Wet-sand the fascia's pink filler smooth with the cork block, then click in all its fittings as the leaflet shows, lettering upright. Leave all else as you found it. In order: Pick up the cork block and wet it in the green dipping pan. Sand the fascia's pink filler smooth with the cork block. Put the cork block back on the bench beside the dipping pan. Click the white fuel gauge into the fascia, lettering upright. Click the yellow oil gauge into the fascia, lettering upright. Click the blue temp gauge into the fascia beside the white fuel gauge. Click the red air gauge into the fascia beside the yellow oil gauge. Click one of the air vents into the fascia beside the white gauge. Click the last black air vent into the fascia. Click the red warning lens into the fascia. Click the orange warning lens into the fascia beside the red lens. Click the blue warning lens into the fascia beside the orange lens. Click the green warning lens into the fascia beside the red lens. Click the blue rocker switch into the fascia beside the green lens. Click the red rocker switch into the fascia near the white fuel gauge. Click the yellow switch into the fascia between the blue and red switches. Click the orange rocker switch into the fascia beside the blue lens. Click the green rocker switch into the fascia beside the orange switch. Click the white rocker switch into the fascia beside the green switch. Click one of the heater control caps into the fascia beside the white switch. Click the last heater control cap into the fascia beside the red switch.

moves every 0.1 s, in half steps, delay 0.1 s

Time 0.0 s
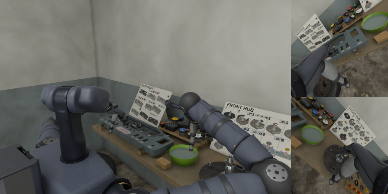C515 R551600436500600499567501575096t515488623i521606624m504606625r487607622l472604602e572580351 L461613506500600500434500425096t515512623i521394624m504394625r487393622l472396602e375604498

hold
R500498500 L500498500
R500492500e500492500 L500492500e500492500
R500484500e500484500 L500484500e500484500
R500478500e500478500 L500478498e498478500
R500472498e500472500 L500472498e498472500
R498464500e500464500 L500464500e498464500
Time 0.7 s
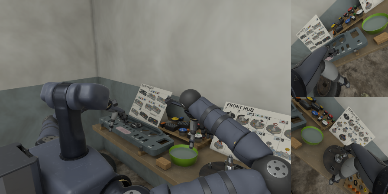C515 R551596436500600499567501575096t515488623i521606624m504606625r487607622l472604602e572575351 L461609505500600500434500425096t515512623i521394624m504394625r487393622l472396602e375599498

R500458500e500460500 L500458500e502460500
R500452500e500456502 L498452500e504458502
R500448500e500454502 L500448500e504456502
R500450500e498452500 L500450500e502454502
R500460498e500460500 L500458500e500458500
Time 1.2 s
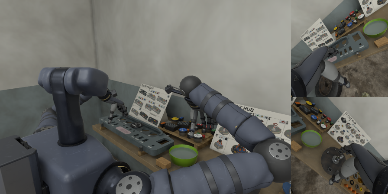C515 R551583436499600499567501575096t515488623i521606624m504606625r487607622l472604602e572563352 L461596506500600500434500425096t515512623i521394624m504394625r487393622l472396602e376587499

R500460498e500460500 L500458500e500460500
R500460500e500458500 L500460500e500460500
R500460500e500458500 L500460500e498458500
R500458500e500458500 L500460500e500458500
R500456500e500458500 L500456498e500458500
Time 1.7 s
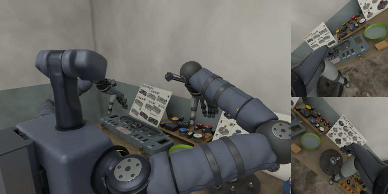C515 R551572436500600499567501575096t515488623i521606624m504606625r487607622l472604602e572551352 L461585506500600500434500425096t515512623i521394624m504394625r487393622l472396602e376576499

R500458500e500460500 L500458498e500458500
R500462500e500462500 L500460500e500460500
R500462500e500462500 L500462500e500462500
R500462500e500462500 L500462500e500462500
R500460500e500462500 L500462500e500462500
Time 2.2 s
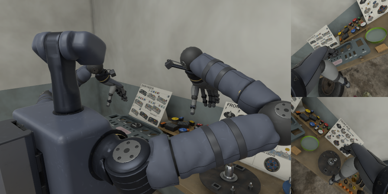C515 R551561436499600499567501575096t515488623i521606624m504606625r487607622l472604602e572541352 L461574506500600500434500425096t515512623i521394624m504394625r487393622l472396602e376565499

R500464500e500464500 L500464500e500464500
R498464498e500464500 L500464500e500464500
R500464498e500462500 L500464500e500464500
R500462500e500460500 L500462500e500460500
R500462500e500460500 L500462498e500460500
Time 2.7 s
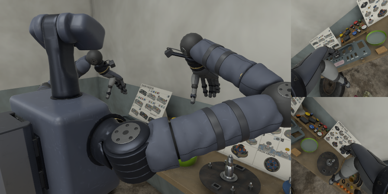C515 R551551436500600499567501575096t515488623i521606624m504606625r487607622l472604602e572530352 L461564506500600500434500425096t515512623i521394624m504394625r487393622l472396602e376555499

R500458500e500460500 L500458498e500460500
R500458500e500460500 L500458500e500460500
R500462500e500462500 L500460500e500460500
R500464500e500462500 L500464500e498462500
R500462500e500462500 L500462500e500462500
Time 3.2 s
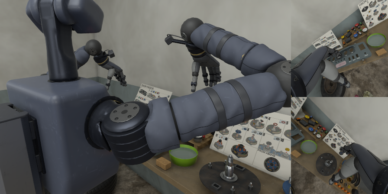C515 R551540436500600499567501575096t515488623i521606624m504606625r487607622l472604602e572520352 L461553506500600500434500425096t515512623i521394624m504394625r487393622l472396602e376544499

R500462500e500462500 L500462500e500462500
R500462500e500462500 L500462500e500462500
R500462498e500462500 L500462500e500462500
R500460498e500460500 L500460500e500460500
R500458500e500458500 L500460500e500460500
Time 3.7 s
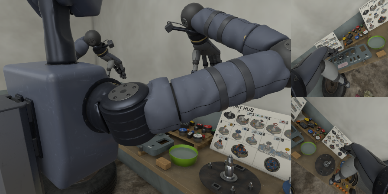C515 R551530436500600499567501575096t515488623i521606624m504606625r487607622l472604602e572509352 L461542506500600500434500425096t515512623i521394624m504394625r487393622l472396602e376534499

R500458500e500458500 L500458498e500460500
R498458500e500458500 L500456498e500458500
R500460500e500460500 L500458500e500458500
R500462500e500462500 L500462500e498460500
R500466500e500464500 L500468500e496464498
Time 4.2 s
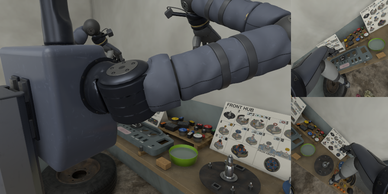C515 R551518436500600499567501575096t515488623i521606624m504606625r487607622l472604602e572498352 L461531506500600500434500425096t515512623i521394624m504394625r487393622l472396602e376522499

R500472500e502468498 L500474500e494466497
R500482500e502476498 L500480500e496474498
R500490498e502488498 L498488500e498486500
Re500496500
R500496500 L500498500
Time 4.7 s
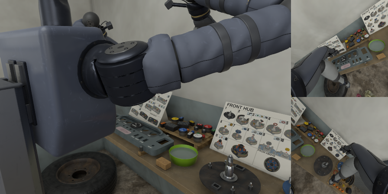C515 R551513436499600499567501575096t515488623i521606624m504606625r487607622l472604602e572493351 L461526506500600500434500425096t515512623i521394624m504394625r487393622l472396602e375517498

hold
hold
hold
B500500505
B500500517
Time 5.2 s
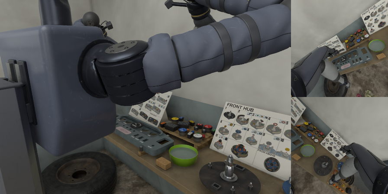C515 R551513436500600499567501575096t515488623i521606624m504606625r487607622l472604602e572493352 L461526506500600500434500425096t515512623i521394624m504394625r487393622l472396602e374517498

B500500535
R496500504 L494500502 B500500550
B500500560
R492498505 B500500566
B500500567
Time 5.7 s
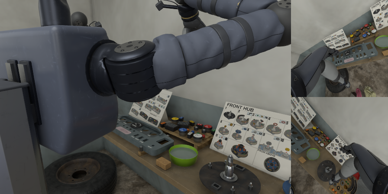C515 R539513454500600499553501585096t515488623i521606624m504606625r487607622l472604602e573493378 L439526508500600500447500415096t515512623i521394624m504394625r487393622l472396602e352517484

B500500563
B500500554
B500500541
R504500498 B500500525
L504500500 B501500509
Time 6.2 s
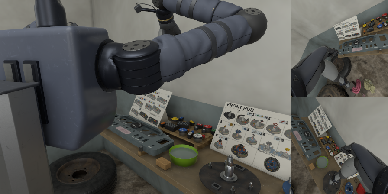C515 R520513472500600499535501594096t515488623i521606624m504606625r487607622l472604602e570492402 L411526505500600500465500406096t515512623i521394624m504394625r487393622l472396602e333517466

R506500498 L506500499 B507500501
B517500499
B527500499
B537500499
B546500499
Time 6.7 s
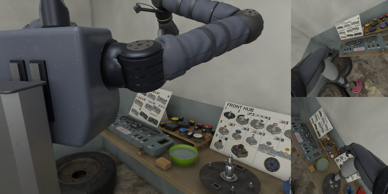C515 R522512479500600500535500594096t515488623i521606624m504606625r487607622l472604602e574493412 L413525511500600501466501406096t515512623i521394624m504394625r487393622l472396602e337517476

B553500500
B559500500
B563500500
B565500500
B565500500
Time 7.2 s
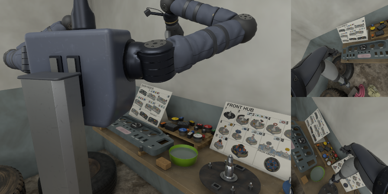C515 R533513510500600499535501594096t515488623i521606624m504606625r487607622l472604602e585493442 L424526542500600500466500406096t515512623i521394624m504394625r487393622l472396602e348517507

L500500502 B564500499
B561500499
B556500500
B549500500
B541500500
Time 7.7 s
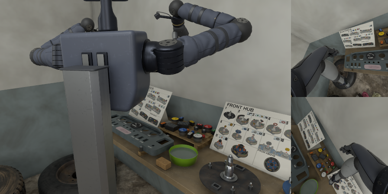C515 R545513542500600499535501594096t515488623i521606624m504606625r487607622l472604602e596493472 L436526574500600500465500406096t515512623i521394624m504394625r487393622l472396602e359517537

B533500500
B523500500
B512500500
B503500496
B500500486
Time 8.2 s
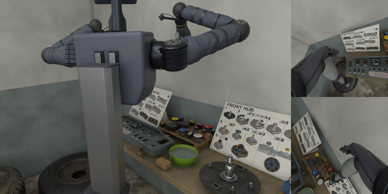C515 R550513554500600499535501594096t515488623i521606624m504606625r487607622l472604602e600493481 L441526586500600499465499406096t515512623i521394624m504394625r487393622l472396602e363517547

B499500470
R504500496 L504498498 B500500455
L510500503 B500500443
R510504503 B500500435
B500500430
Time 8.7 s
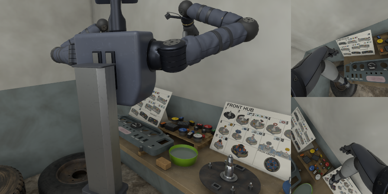C515 R563513539500600499549501587096t515488623i521606624m504606625r487607622l472604602e603493458 L461526588500600500452500412096t515512623i521394624m504394625r487393622l472396602e382517564

R499498494 L500498496 B500500429
B500500432
B500500438
B500500448
B500500461
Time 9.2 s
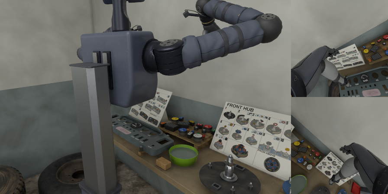C515 R582513512499600499569501572096t515488623i521606624m504606625r487607622l472604602e600493425 L495525585500600500431500427096t515512623i521394624m504394625r487393622l472396602e412517582

R498500504 L496502502 B500500476
B500500490
R494498504
L494500502
hold
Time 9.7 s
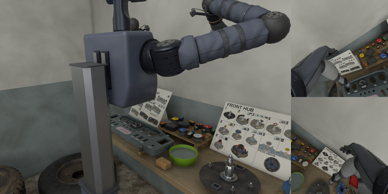C515 R586513505499600499573501568096t515488623i521606624m504606625r487607622l472604602e599493419 L503526583500600500427500432096t515512623i521394624m504394625r487393622l472396602e417517584

hold
hold
hold
hold
hold
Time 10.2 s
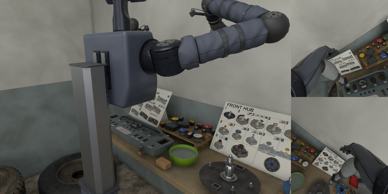C515 R586513506499600499573501568096t515488623i521606624m504606625r487607622l472604602e599493420 L503526583500600500427500432096t515512623i521394624m504394625r487393622l472396602e416517584

hold
Li499500500m500508500r500503501
Li497500500m500530494r500525500l501510505
Li495500500m501553474r501555484l504540505
Li495500500m502550454r502558458l507562483
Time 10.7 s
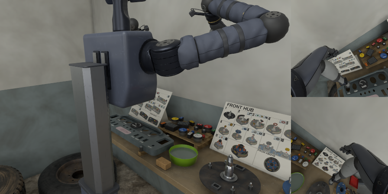C515 R586513506499600499573501568096t515488623i521606624m504606625r487607622l472604602e599493420 L503526583500600500427500432092t515512623i519394624m504416622r488411623l473402606e416517584

Lm502529458r502537446l506551456
Lm501509476r501512463l503523457
Ll500502475
Lm500500498r500499497l500499494
Ll501500498
